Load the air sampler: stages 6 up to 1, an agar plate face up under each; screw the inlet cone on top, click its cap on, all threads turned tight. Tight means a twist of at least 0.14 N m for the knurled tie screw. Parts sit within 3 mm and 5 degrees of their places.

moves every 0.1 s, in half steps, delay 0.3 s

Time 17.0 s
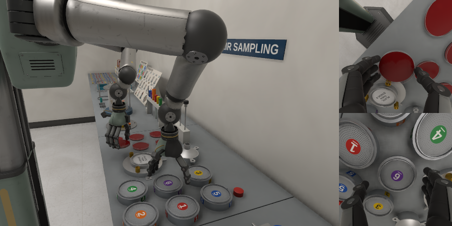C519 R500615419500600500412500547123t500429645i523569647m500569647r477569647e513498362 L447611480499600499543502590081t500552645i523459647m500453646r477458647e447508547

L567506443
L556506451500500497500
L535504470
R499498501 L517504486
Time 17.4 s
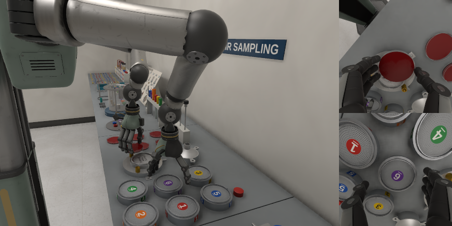C519 R500615419500600500412500547123t500429645i523569647m500569647r477569647e513498362 L464610465498600499543502590081t500552645i523459647m500453646r477458647e459508532

L506502494
hold
hold
L496498501
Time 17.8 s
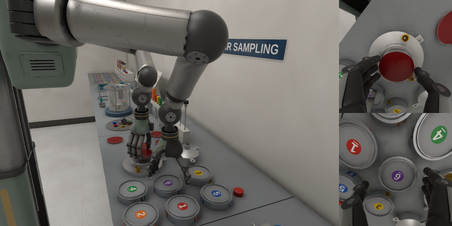C519 R500615419500600500412500547123t500429645i523569647m500569647r477569647e513498362 L473611457499600499543501590081t500552645i523459647m500453646r477458647e463509523

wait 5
L497498503
hold
hold
hold
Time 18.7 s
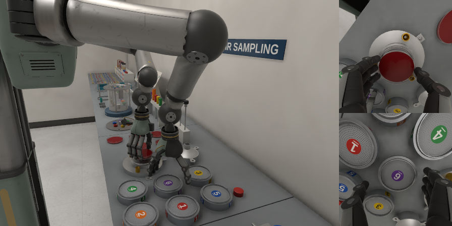C519 R500615419500600500412500547123t500429645i523569647m500569647r477569647e513498362 L473611457499600499543501590081t500552645i523459647m500453646r477458647e463509523

R492510500 L497506500
R487522502 L496514501
R489534503 L496518501
R494540503t500503500i500499500m500499500r500499500 L496518501t500491500i500505499m500507500r500503499
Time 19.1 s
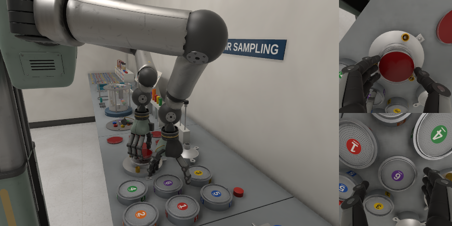C519 R500615419500600500412500547123t500429645i523569647m500569647r477569647e513498362 L473611457499600499543501590081t500552645i523459647m500453646r477458647e463509523

R497532500t500506500i500495500m500495500r500495500 L497514500t500497500i500502500m500502500r500501500
R497518500t500509500i500492500m500492500r500492500 L497508500t500501500i500499500m500499500r500499500
R497506500t500510500i500490500m500490500r500490500
Rt500509500i500490500m500490500r500490500 Lt500501500i500499500m500499500r500499500
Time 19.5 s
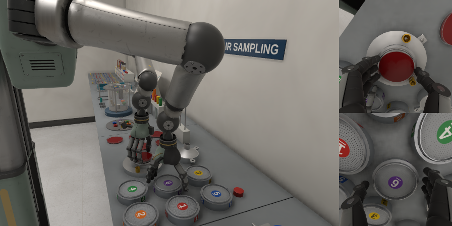C519 R498623419500600500412500547121t500430645i523569647m500569647r477569647e513503364 L473615458499600499543502590082t500552645i523459647m500453646r477458647e463511523

Rt500504500i500495500m500495500r500495500 Li500499500m500499500r500499500
Rt500503502i500499501m500497501r500499501 Lt500503500i500496500m500497500r500496500
Rt500512503i500496501m500493502r500496501 Lt500506500i500491500m500494500r500491500
Rt500521503i500492502m500489502r500492502 Lt500507500i500487500m500492500r500488500
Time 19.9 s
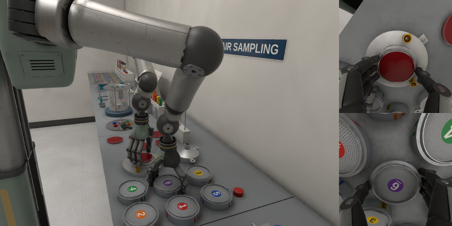C519 R498625419500600500412500547104t500439645i523557647m500560647r477557647e513505364 L473616457499600499543501590085t500554645i523457647m500451646r477456647e463512523

Rt500520502r500492501 Lt500504500m500494500
Rt500522500i500489500m500483501r500488500 Lt500501500m500497500
Lt500499500
R497498500 L499496501t500499500
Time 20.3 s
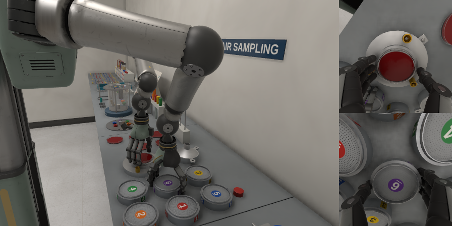C519 R498625419500600500412500547102t500440646i523556648m500560647r477557648e513505364 L473616457499600499543501590096t500559645i523447647m500445647r477447647e463512523

R497484500m500484501 L499486501
R497466503 L497474503t500501500i500499500m500499500r500499500
R494442509e507460499 L490460510t500502500i500498500m500498500r500498500
R485426519 L482454521
R467434543 L465470544
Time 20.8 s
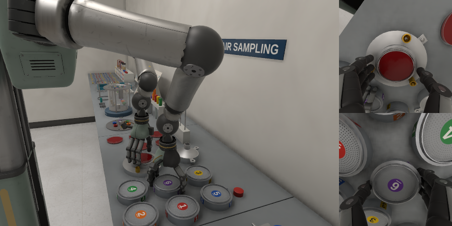C519 R498624419500600500412500547102t500440646i523555647m500559647r477555647e513504364 L473615458499600499543502590097t500558645i523444647m500443647r477444647e463511523

R448452567 L450490566
R439472583 L443498578e454492573
R436488588 L442500583e446488578
R435496587 L440504581e439490577
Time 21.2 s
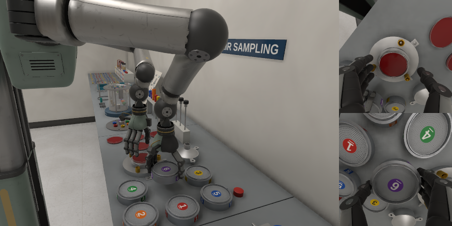C519 R495611424500600500412500547102t500440645i523555647m500559647r477555647e514497367 L469607462500600499543501590100t500560645i523442647m500442647r477442647e461507530

R436500583 L441506577
R441504574e480518592 L440510576
R451506561e480512575 L441516574
R467504543 L443522576
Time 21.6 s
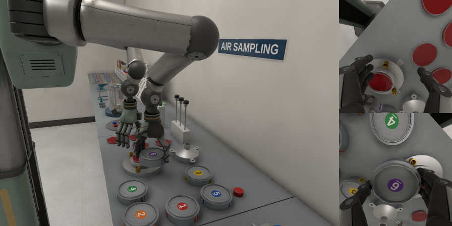C519 R482607442500600499412501547102t500440645i523555647m500559647r477555647e514499388 L457608480500600498543502590100t500560645i523442647m500442647r477442647e449505546

R482502521 L444524574
R493500507 L443526573
R499498499 L446526570e383504545
L453522563e393502532
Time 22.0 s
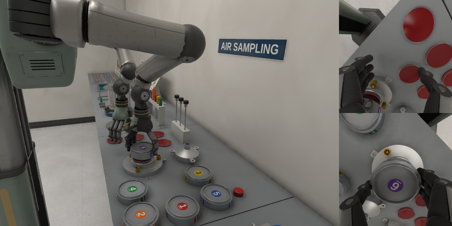C519 R471609456500600499412501547102t500440645i523555647m500559647r477555647e510502405 L444611498500600499543501590100t500560645i523442647m500442647r477442647e430504562

L460518553
L475512534
L487506516
L494500503
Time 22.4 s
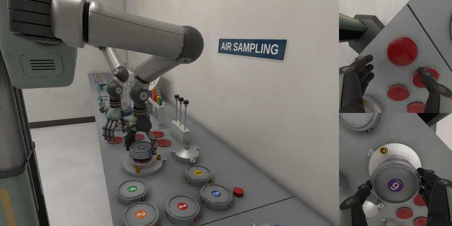C519 R471609458500600499412501547102t500440645i523555647m500559647r477555647e509503406 L433617514499600498543502590100t500560645i523442647m500442647r477442647e406505571

hold
L499498499
hold
R497500497 L497500497
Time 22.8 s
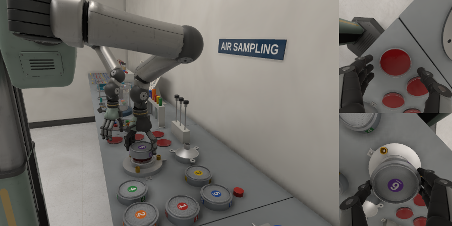C519 R471609457500600499412501547102t500440645i523555647m500559647r477555647e509503406 L429619519500600499543502590100t500560645i523442647m500442647r477442647e398504573

R500510494 L499506496
R501520493 L500514494
R501526493 L500522494
R499528496t500517501i500493501m500489501r500492501 L499526496t500497500i500501500m500502500r500501500
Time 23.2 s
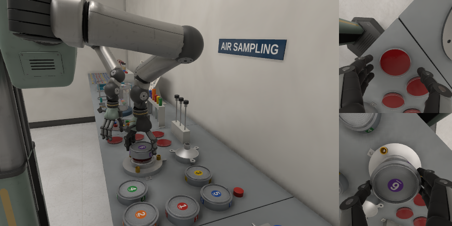C519 R471609457500600499412501547102t500440645i523555647m500559647r477555647e509503406 L429619519500600499543501590100t500560645i523442647m500442647r477442647e398504573

R500520497t500506500i500498500m500496500r500497500 L497520494t500494500i500505500m500505500r500504500
R499508499t500499500i500501500m500501500r500501500 L497510497t500490500i500508500m500509500r500508500
R497502497 L499504499t500489500i500510500m500511500r500510500
Ri500501500m500501500r500501500 Li500511500m500511500r500511500
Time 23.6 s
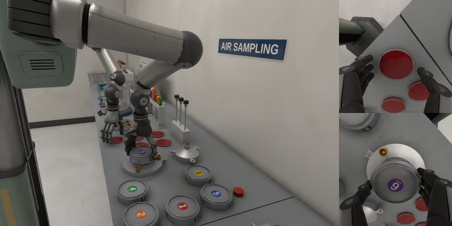C519 R471615457500600499412500547102t500440645i523555647m500559647r477555647e509507406 L429624518499600499543501590100t500560645i523442647m500442647r477442647e399507572

Rt500500501i500501500r500501500 Lt500499500i500505500m500501500r500504500
Rt500498500i500503500m500503500r500503500 Lt500507500i500505500r500504500
Rt500494500i500508500m500506500r500508500 Lt500502500i500501500m500502500r500500499
Rt500492500i500510500m500508501r500509500 Lt500497500i500502500m500504500r500502500
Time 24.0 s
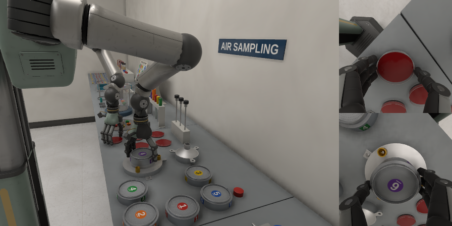C519 R471616457500600499412500547106t500437645i523556647m500561647r477557647e508508406 L429626518500600499543501590083t500551645i523452647m500450646r477452647e400508572

Rt500495499m500505500 Lt500488500i500506500m500508500r500506500
Rt500498500m500501500 Lt500487500i500507500m500508500r500507500
Rm500498500 Lm500509500r500507500
Lt500488500i500506500m500510500
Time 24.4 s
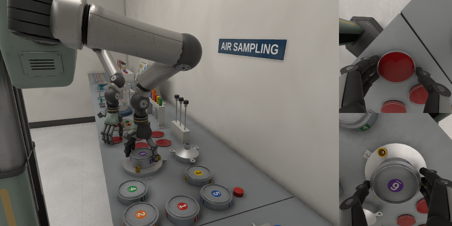C519 R471616457500600499412500547117t500432645i523563647m500567647r477564647e508508406 L429626518500600499543501590085t500554645i523456647m500451646r477455646e400508572

Rr500501500 L500498494
R500500497 Lm500509500
hold
hold
hold
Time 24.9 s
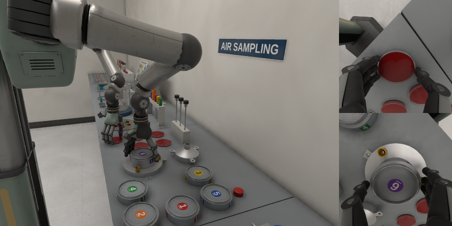C519 R471616457500600499412500547119t500430645i523567647m500567647r477568647e508508406 L429626518500600499543501590081t500552645i523458647m500453646r477458647e400508572

R497484497 L500482497
R501464496t500499500i500502500m500502500r500502500 L503466491
R513440487 L518456473
R527424476t500499500r500501500 L535450450
R546420464501498501500e523434445 L550452432e600496475
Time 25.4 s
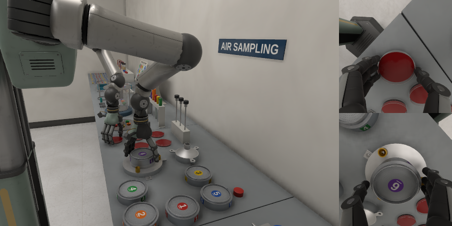C519 R471615456500600499412500547120t500430645i523567647m500567647r477568647e509507406 L429624518500600499543501590081t500552645i523458647m500453647r477458647e400507572

R559424454e522430432 L557456422e617500460
R562426451500498500500 L557458419e615500451
R560424450 L554460419e611494444
R562426451 L557464419e605490438
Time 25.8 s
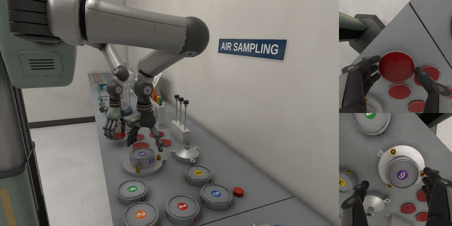C519 R477600452500600500411500547123t500429645i523569647m500570647r477570647e513496397 L436615509500600498543502590081t500552645i523458647m500453647r477458647e412506569

R563430450 L558468417e597494430
R569444444499498501500e492448425 L558478414e590494425
R577456441e486448428 L560490413e588480416
R581470440500498500500e485466429 L561498414e578482414
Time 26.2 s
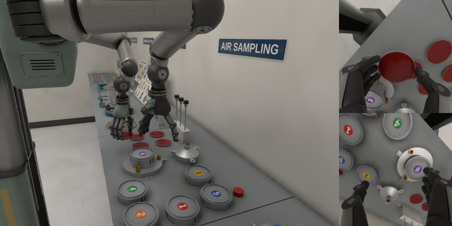C519 R491584442500600500411500546123t500429645i523569647m500570647r477570647e515482380 L449606491500600499543501590081t500552645i523458647m500453647r477458647e437505557

R583484435e487486434 L558502417e563498419
R584492434499498499500 L551504424e546506427
R584494437 L543506436
R581496437 L529504459
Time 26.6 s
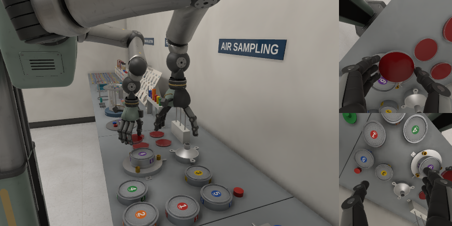C519 R508574429500600500410499544123t500429645i523569647m500570647r477570647e513472363 L463603472499600499543501590081t500552645i523458647m500453647r477458647e456502538

R580500438499498499500 L515502479
R567524448
R552554461 L499500501
R531582477 L497500503
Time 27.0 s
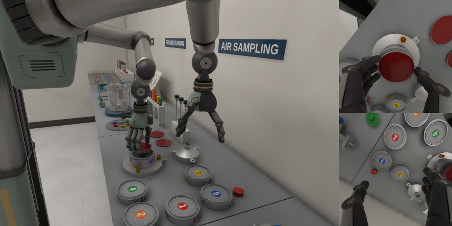C519 R527573415500600500410499543123t500429645i523569647m500570647r477570647e509471350 L473605458499600499543501590081t500552645i523458647m500453647r477458647e464504524

R511598491
R500604500
R496602501
R497592500
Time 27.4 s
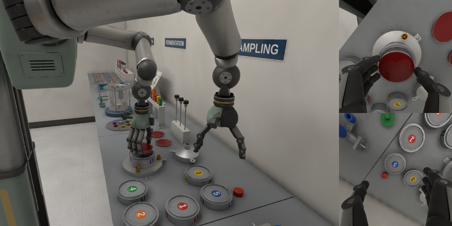C519 R539585406499600500410499543123t500429645i523569647m500570647r477570647e509478348 L474605457499600499543501590081t500552645i523458647m500453647r477458647e464504524

R497578500
R497552500
R497528503
hold
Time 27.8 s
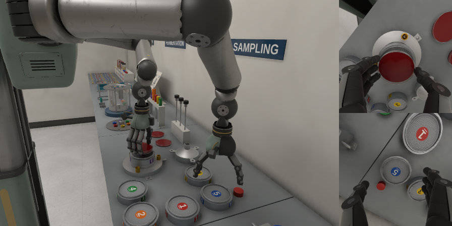C519 R540607405500600500410500543123t500429645i523569647m500570647r477570647e512491353 L473605457499600499543501590081t500552645i523458647m500453647r477458647e465504524

R497500500
hold
hold
hold
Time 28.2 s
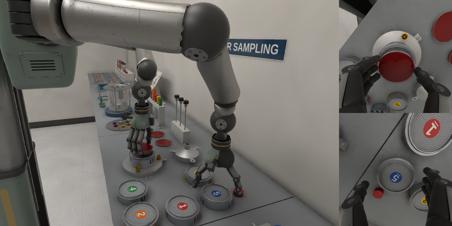C519 R540616405500600500410500543123t500429645i523569647m500570647r477570647e512496355 L473605457499600499543501590081t500552645i523458647m500453647r477458647e465504524

hold
R497496503 L497498503
R496496504 L496500504
hold
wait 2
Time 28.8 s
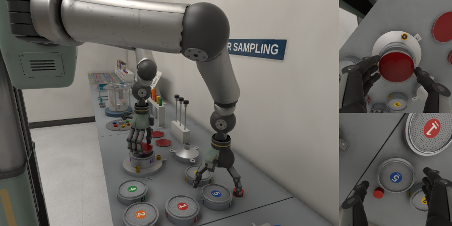C519 R540616405500600500410500543123t500429645i523569647m500570647r477570647e512496355 L473605457499600499543501590081t500552645i523458647m500453647r477458647e464504524

R499508501 L496506501
R497522503 L496514501
R496534504 L496518501
R496538504t500502500m500499500r500499500 L496518501t500491500i500504499m500507500r500504499
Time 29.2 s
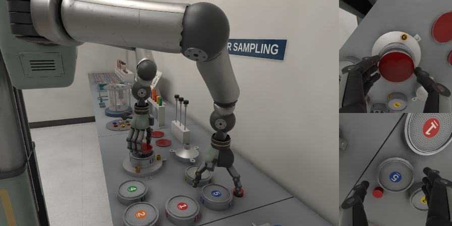C519 R540616406500600500410500543123t500429645i523569647m500570647r477570647e512496355 L473605457499600499543501590081t500552645i523458647m500453647r477458647e464504524

R497528503t500506500i500496500m500495500r500495500 L496512501t500497500i500501500m500502500r500501500
R497516503t500509500i500493500m500492500r500492500 L497506500t500501500i500499500m500499500r500499500
R497506500t500510500i500490500m500490500r500490500 L499502501
Rt500509500i500490500m500490500r500490500 Lt500501500i500499500m500499500r500499500
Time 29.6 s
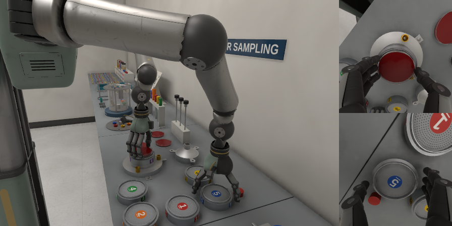C519 R539623406500600500410500543121t500430645i523569647m500569647r477569647e512500358 L473609458499600499543502590082t500552645i523458647m500453646r477458647e464507524

Rt500496500i500490499m500491499r500491499 Lt500501500i500499500m500499500r500499500
Rt500503502i500500501m500497501r500500501 L496500501t500503500i500496500m500497500r500496500
Rt500514503i500499501m500494502r500498501 Lt500506500i500490500m500493500r500490500
Rt500525503i500495502m500493502r500494502 Lt500507500i500487500m500492500r500484500
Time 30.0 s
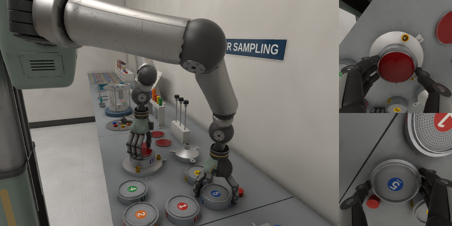C519 R540625406500600500410500543104t500438645i523558647m500560647r477557647e512502358 L473610458499600499543501590085t500554645i523457647m500451646r477456647e464507524

Rt500522502m500491502 Lt500504500r500489500
Rt500522500i500489500m500483501r500489500 Lt500501500m500498500r500496500
Ri500488500r500488500 Lt500499500
R497496503m500482501 L499496501t500499500
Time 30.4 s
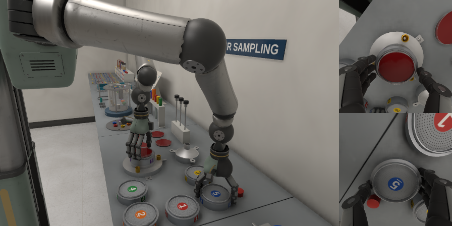C519 R540625406500600500410500543102t500440647i523557648m500561647r477556648e512502358 L473610458499600499543501590097t500559645i523446647m500444647r477445647e464507524

R499484501r500490500 L499482501
R497468503 L497468503t500502500i500498500m500498500r500499500
R493446504 L495460517
R486430509 L491458538
R464440526 L487472571
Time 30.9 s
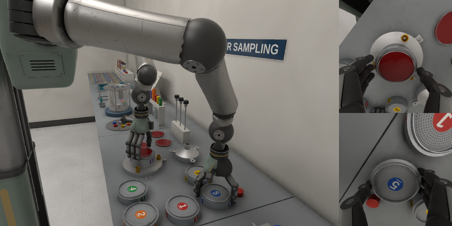C519 R540624407500600500410500543102t500440646i523556647m500559647r477554647e512501358 L473609458499600499543501590097t500558645i523443647m500443647r477443647e464507524

R440458545 L484492596e451480581
R427470557 L481508608e440484587
R423474559 L481518605e434494581
R419476558 L483536598e434506570
